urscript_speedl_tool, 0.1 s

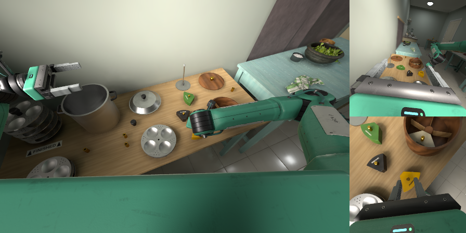R 124 547 311, 17 89 42, 94 -1 -34, 34. L -328 277 353, 91 7 40, 40 1 -92, 110. Camera 639, 0 82 57, 100 0 0

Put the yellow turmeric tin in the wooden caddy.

speedl(in_tool([-0.005, -0.001, 0.000, 0.00, 0.01, 0.03]), a=5) # right
rq_move(177) # right
speedl(in_tool([0.002, 0.003, 0.003, 0.00, 0.00, 0.00]), a=5) # left
rq_move(0) # left
